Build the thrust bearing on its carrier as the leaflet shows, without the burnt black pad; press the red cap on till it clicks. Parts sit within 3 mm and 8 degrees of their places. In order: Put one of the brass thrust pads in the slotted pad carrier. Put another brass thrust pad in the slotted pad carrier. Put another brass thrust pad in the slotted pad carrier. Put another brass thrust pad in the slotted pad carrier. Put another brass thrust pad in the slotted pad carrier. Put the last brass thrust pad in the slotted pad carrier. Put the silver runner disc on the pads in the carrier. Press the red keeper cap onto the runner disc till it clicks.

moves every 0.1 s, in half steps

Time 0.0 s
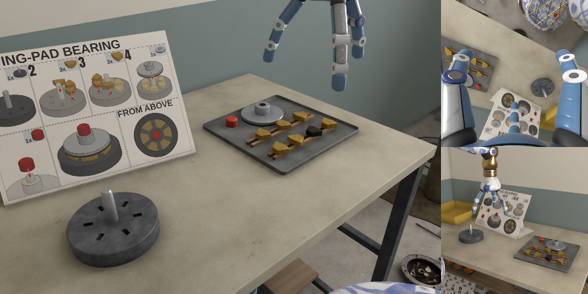C532 R536545381500600501416500446142t500418647i571541647m429541647e551465303

hold
B501496501
B505486504
B511473509
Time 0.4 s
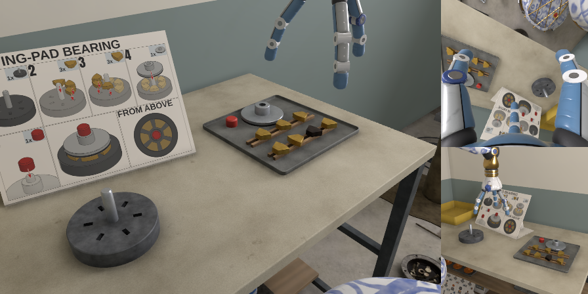C532 R537545384500600501416501445142t500418647i571541647m429541647e553465305

B516461512
B519452515
B521446517
B522444518
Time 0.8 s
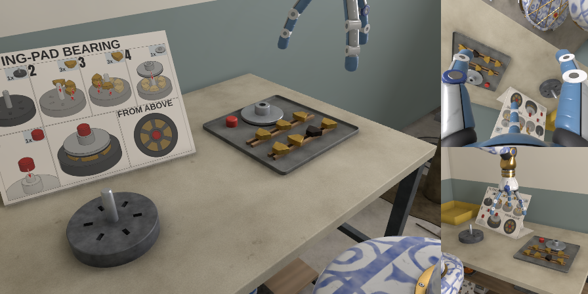C532 R545545401500600501419500442142t500418647i571541647m429541647e564465321

B521446517
B519451515
B516459513
B512470510
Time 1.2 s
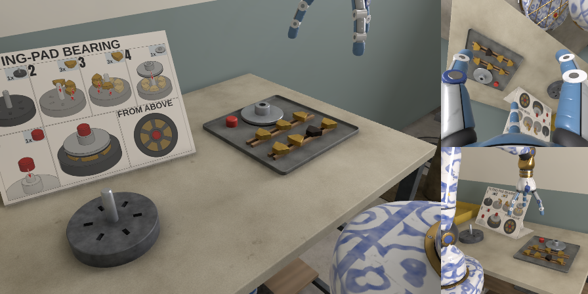C532 R552545418500600501421500438142t500418647i571541647m429541647e574465340

B506484505
hold
hold
hold
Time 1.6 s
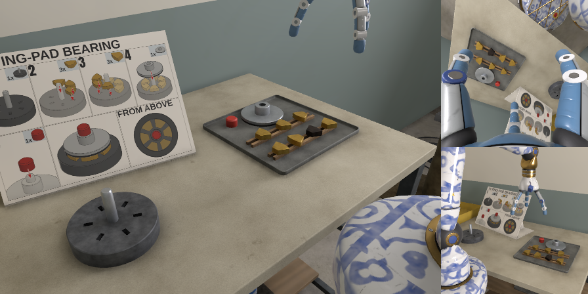C532 R553545419500600501422500438142t500418647i571541647m429541647e576465343

hold
hold
Rt500501500i499499500m501499500
Rt500503500i494497501m506497501
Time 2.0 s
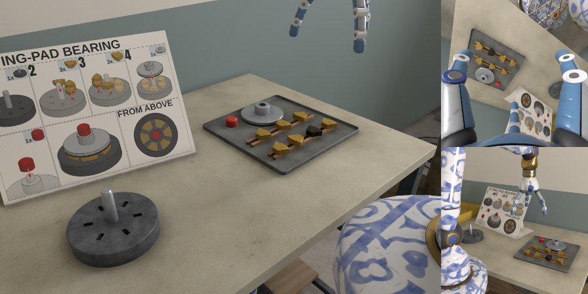C532 R553545420500600501422500438142t500419647i570540647m430540647e576465343

Rt500509502i478488506m522488506
Rt500510502i478488505m522488505
Rt500511502i478487503m522487503
Rt500509501i478487500m522487500
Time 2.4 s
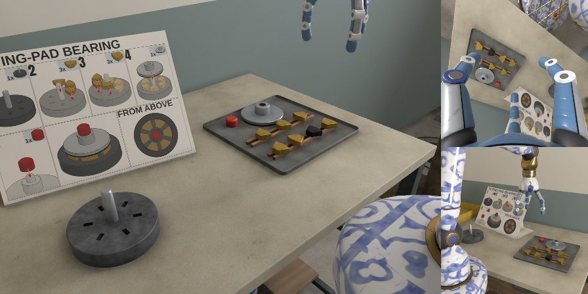C532 R553545419500600501422500438099t500431649i545526652m455526652e576465343

Rt500509501i479487499m521487499
Rt500509500i479488497m521488497
Rt500510499i481489496m519489496
Rt500511498i484491496m516491496
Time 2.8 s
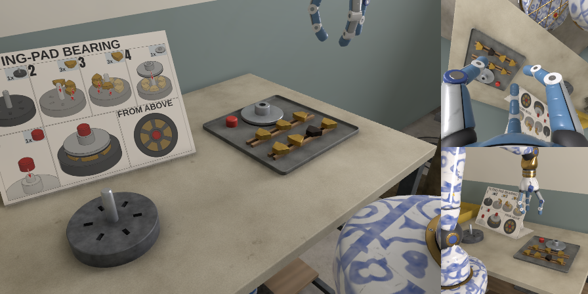C532 R553545419500600501422500438052t500444649i520511649m480511649e576465343

Rt500509497
hold
hold
R503512509t500501500
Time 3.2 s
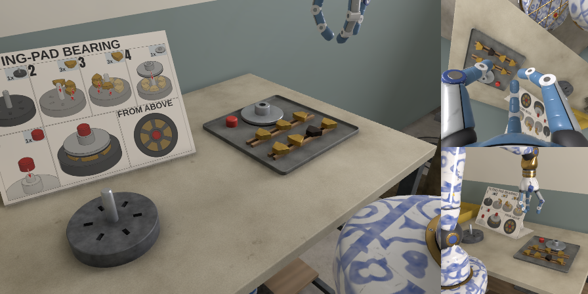C532 R553545420500600501422500438036t500451646i513507647m487507647e576465343

R508528523
R514552542
R518570555
R522584564500498500500
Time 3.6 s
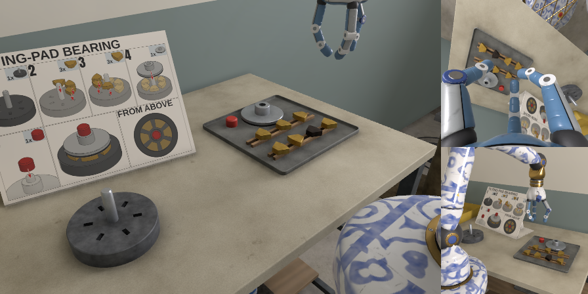C532 R556557429500600500422500437036t500451647i513507647m487507647e574467352

R523588568
R524590570
R524590570
R523594568
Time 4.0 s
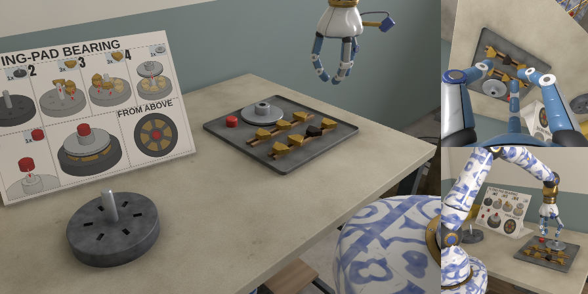C532 R561577444500600499422499437036t500451647i513507647m487507647e572476370

R522594564503498501500
R518594555
R515590544
R509570527
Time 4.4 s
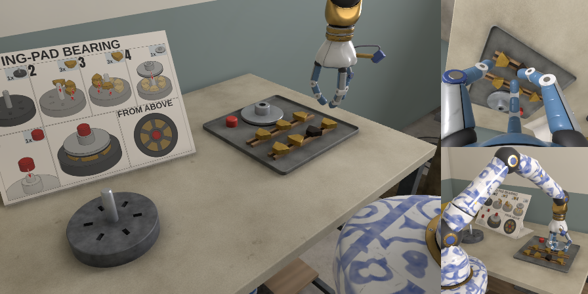C532 R565596454500600499423499436036t500451647i513507647m487507647e573488386

R504548511
R503526503
R501514502
R500506500
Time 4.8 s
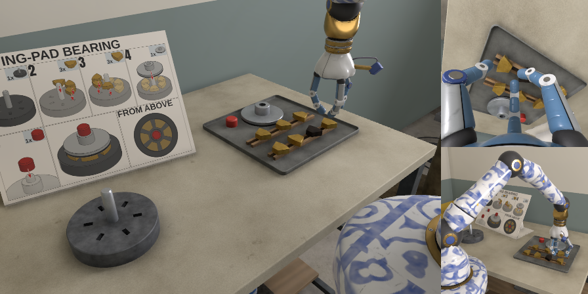C532 R565602455500600500423500436036t500451647i513507647m487507647e573492389

hold
hold
hold
R497508503
R496518506
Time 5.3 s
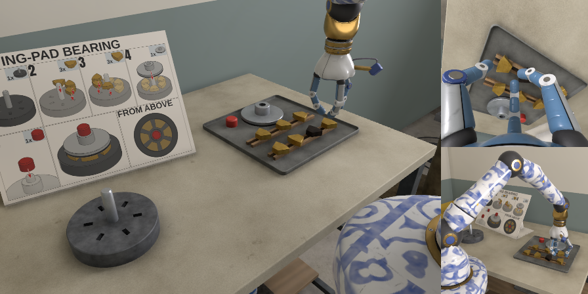C532 R565603455500600500423500436036t500451647i513507647m487507647e572492390

R494530508500502500500
R492536509
R494534506
R498526501
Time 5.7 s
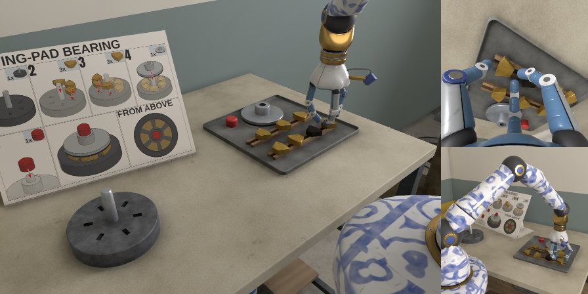C532 R564610457500600500422500437036t500451647i513507647m487507647e571497393

R500516500
R500510500
R500506500
hold
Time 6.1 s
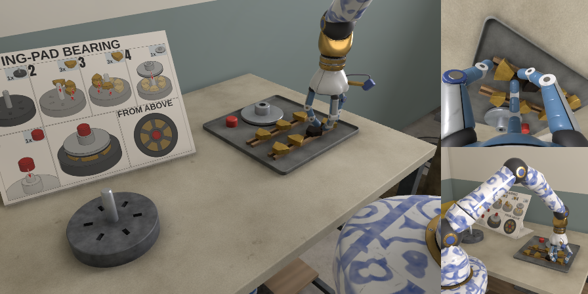C532 R564612457500600500422500437036t500451647i513507647m487507647e571498394

hold
hold
Rt500505500i495497500m505497500
hold
Rt500505500i495497499m505497499
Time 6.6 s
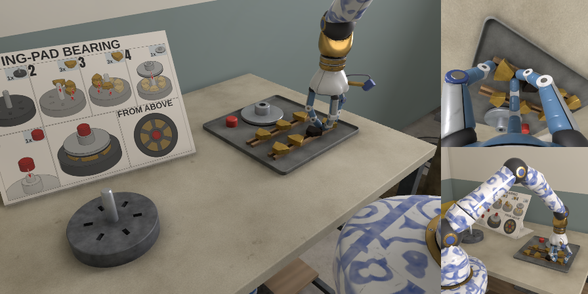C532 R564612457500600500422500437027t500456647i509505647m491505647e571498394

Rt500505500i494497499m506497499
Rt500505500
Rt500505500i496498500m504498500
Rt500504499i494497496m506497496
Rt500509498i487493491m513493491
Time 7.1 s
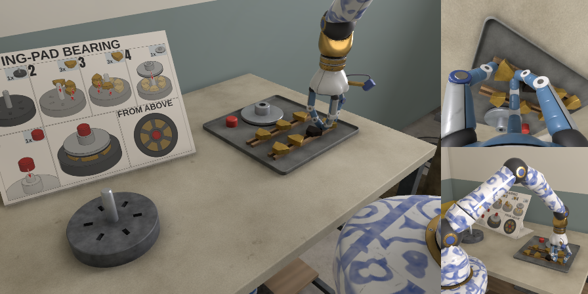C532 R564612457500600500422500437021t500460647i506503648m494504648e571498394

Rt500515496i481489486m519489486
Rt500515496i481490486m519490486
Rt500516496i480490486m520489486
hold
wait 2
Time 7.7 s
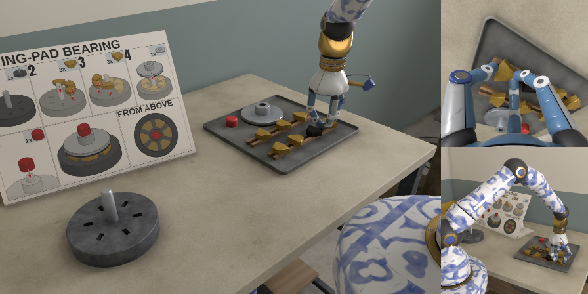C532 R564612457500600500422500437018t500461646i505502646m495502646e571498394

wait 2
R500492500
R500482500
R499464498
R494448494
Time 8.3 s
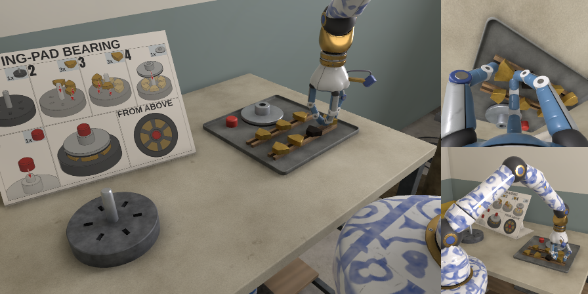C532 R563609457500600500422500437018t500461646i505502646m495502646e572496393

R474426479500502500500
R451418462499506498500
R427438440499508498500
R409468425498510501500e456460445
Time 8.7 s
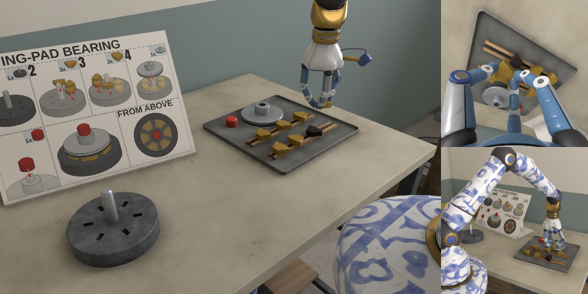C532 R554594449500600501420501440018t500461646i505502646m495502646e568486382

R403484419498512501500
R401488419500514500500
R400490417497514499500
R400492417497512499500
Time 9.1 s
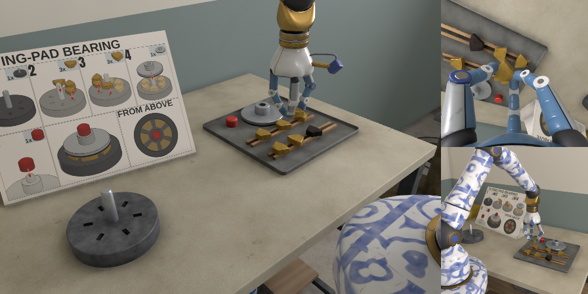C532 R532591432500600501415500448018t500461646i505502646m495502646e558480372

R401492419500512500500
R401490419500512500500
R401490419498512501500
R401490419498512501500
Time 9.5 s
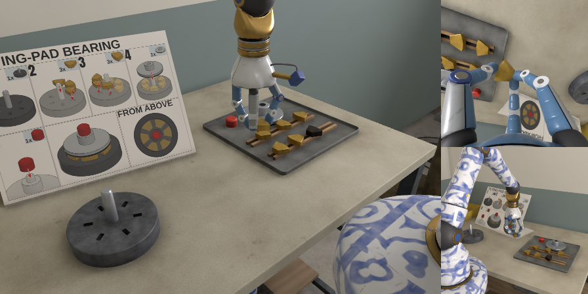C532 R511589415500600500410500456018t500461646i505502646m495502646e550478363

R401490419500512500500
R401490419500512500500
R401492419498512501500
R401492419498512501500i480490486e454514463
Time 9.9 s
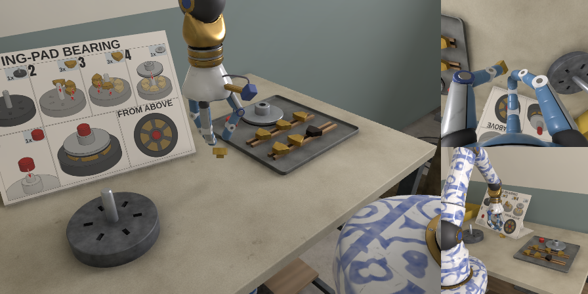C532 R489587397500600500407500464010t500473644i505497645m495496645e542479355

R401494419501512502500t500506499i480495488m520495488
R400494417501512502500t500494504i498507502m502507502
R435496444500508500500t500497504
R474498479t500499503m502506501
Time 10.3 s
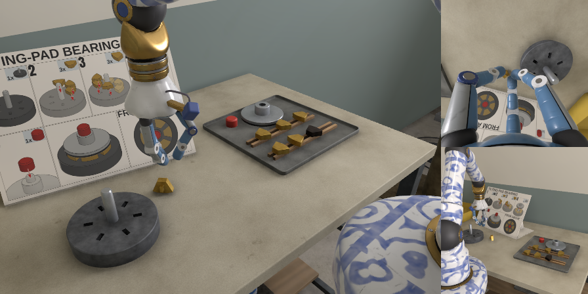C532 R470586382501600501404501472011t500472646i506500647m494500647e532483348

Rt500504500
R503500501499500503500t500505500
Rt500505500
Rt500505500
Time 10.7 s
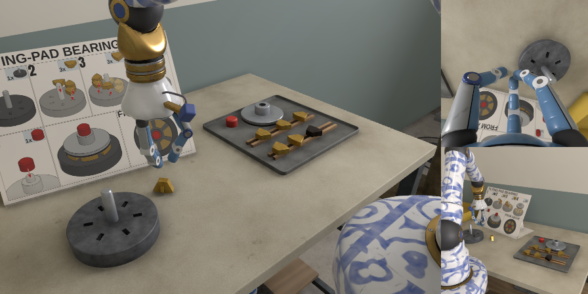C532 R469586381500600500404500472008t500478646i506502648m493502648e532483348

R500500500t500505500
Rt500505500
Rt500505500
Rt500505500
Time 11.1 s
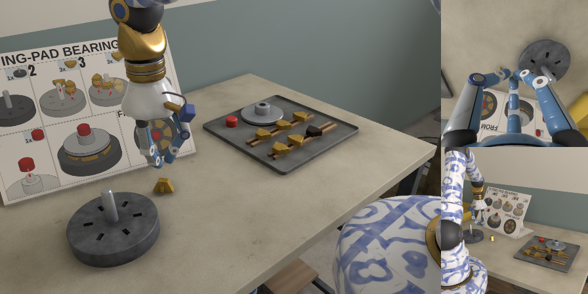C532 R469586381500600500404500472004t500484646i506502648m493502648e532483348

Rt500495499i504504500m497504500
Rt500494499
Rt500494499m496503500
Rt500491501i504503500m496502500
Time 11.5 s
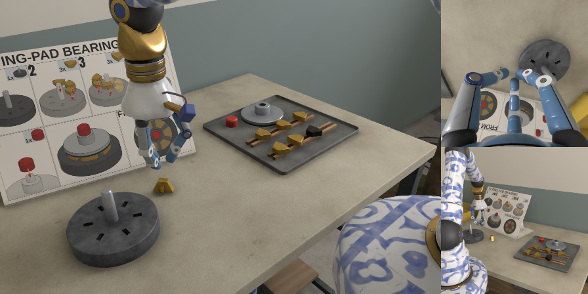C532 R469586381500600500404500472012t500480645i510505648m491505648e532483348

Rt500490501i502501499
Rt500489501m499501499
Rt500489501
Rt500489501
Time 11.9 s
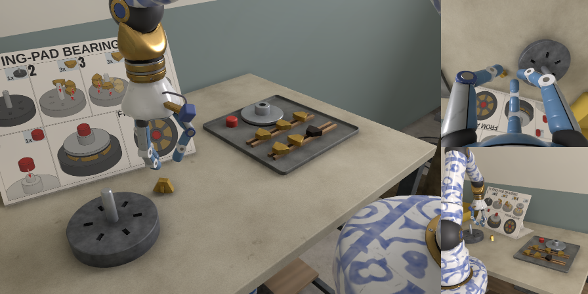C532 R469586381500600500404500472023t500467647i511506647m489507647e532483348

Rt500489500
Rt500490500
Rt500491499
hold
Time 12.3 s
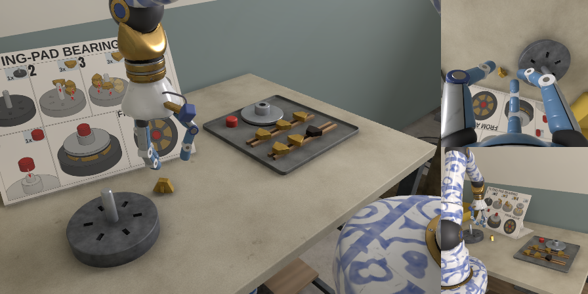C532 R469586381500600500404500472032t500454647i511507647m489507647e532483348

hold
R499506515503488501500
R498514532505472503500
R495522548508446504500
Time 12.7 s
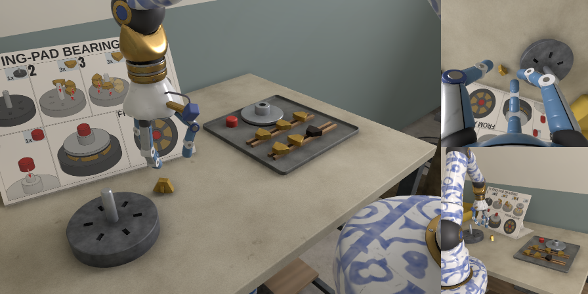C532 R469588385499600502407500463034t500451646i511507647m489507647e532484350

R494526559511422507500
R495528567512408511500
R496532569511404515500
R494536565508404516500
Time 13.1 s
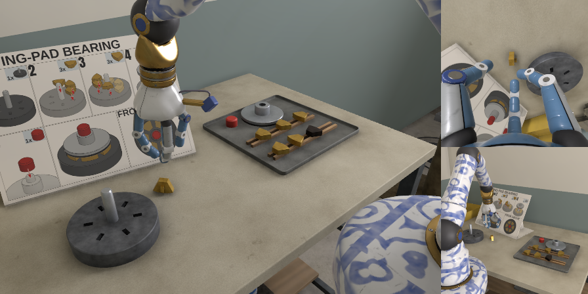C532 R468594398490599506448500415034t500451646i511507647m489507647e534487361

R494540559506412517500
R497544541504442513500
R498542520503472508500
R499530504
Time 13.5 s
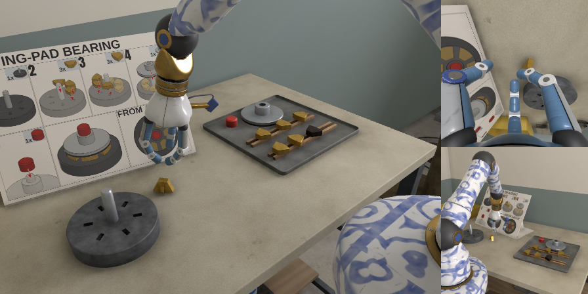C532 R467603407480598502490500400034t500451646i511506647m489507647e537494374

R501516502
R500506500500500500500
hold
hold
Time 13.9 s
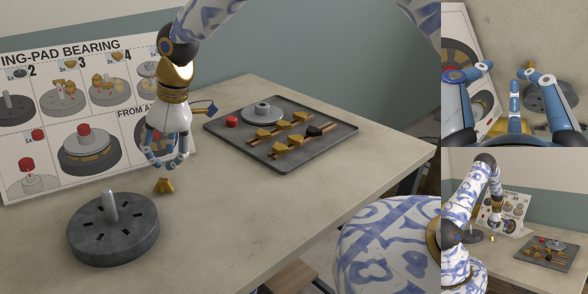C532 R467605407479598502491500400034t500451646i511506647m489507647e537495375

hold
R502506499
R502516499
R502528499
R503536497
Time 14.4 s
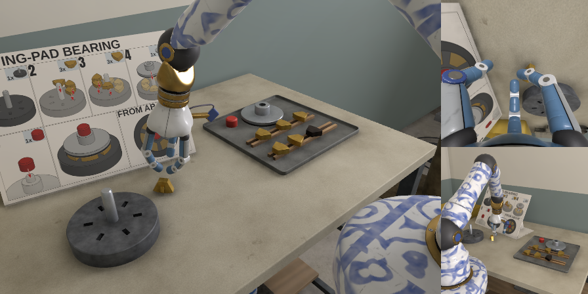C532 R467609407480598502491500400034t500451646i511506647m489507647e536497376

R501526491
R501510485
R499496484
R499494485
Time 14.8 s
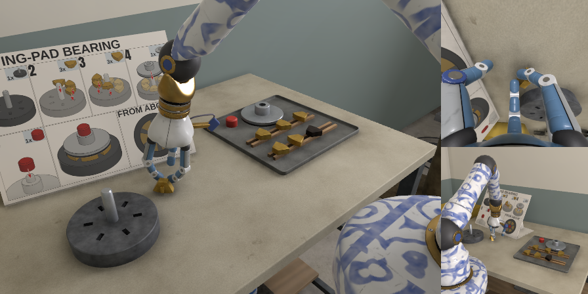C532 R467612405479598502491500400034t500451646i511506647m489507647e535497375

R499494484
R499494484
R499494484
R499496484
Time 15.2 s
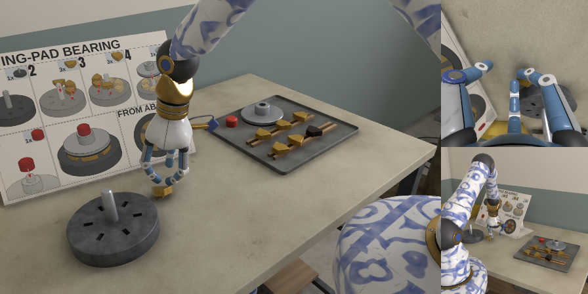C532 R467611401479598502491500400034t500451646i511506646m489507647e535496373

R501496483
R499498484
R499498484
R498498482
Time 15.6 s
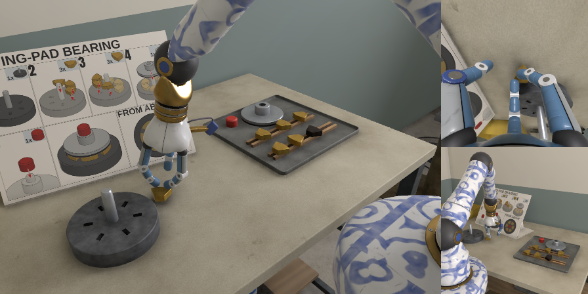C532 R466610398479598502491500400034t500451646i511506646m489507647e534494371

R501500483
R499500485
R499500490
R499500492
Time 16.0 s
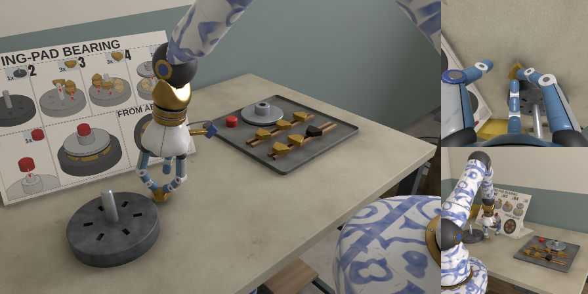C532 R466610394479598502491500400034t500451646i511506646m489507647e534493370

R500494494
R502486493
R508478485501500508500
R513476475501500515500
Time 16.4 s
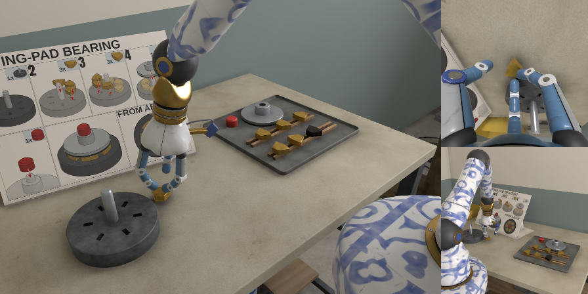C532 R467608392477597502491500400034t500451646i511506646m489507647e536491368

R515482476500500513500
R511488484500500506500
R504492492
R501492497
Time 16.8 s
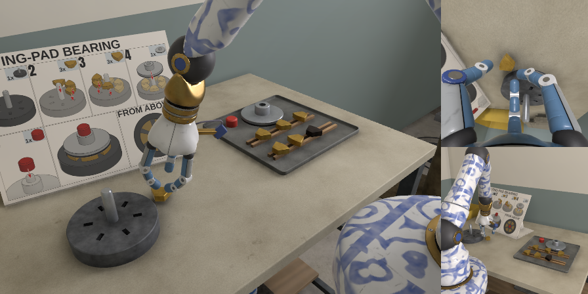C532 R469605389471596503491500400034t500451646i511506646m489507647e540486367

hold
hold
hold
R494512502497494497500
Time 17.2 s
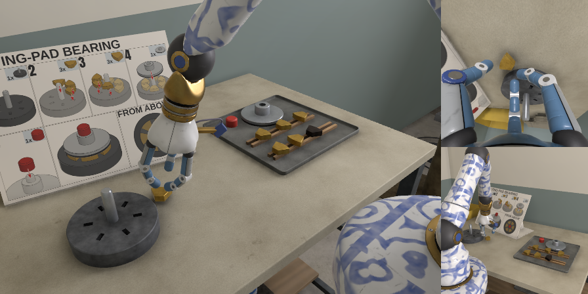C532 R469604389471596503491500400034t500451646i511506646m489507647e540486367

R490526501493490492500
R488538502491490492500
R488538502494492494500e475536519
R492528501
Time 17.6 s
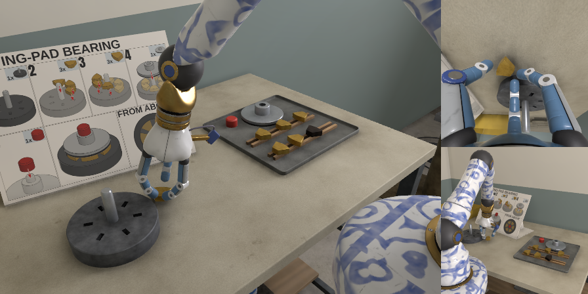C532 R467611389477597496498495400034t500451646i511506646m489507647e536493372

R496518499499498498500
Rm498502501
Rm495504502
R499504498m493507503
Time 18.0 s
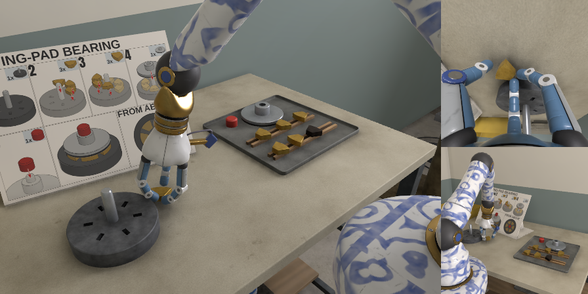C532 R466613389477597495498495400032t500451646i511506646m491504645e535495372

Rm492508504
Rt500503500i498499500m500501501
R496502495t500505500i496498500m502499501
R494502496t500505500i496498500m502499501
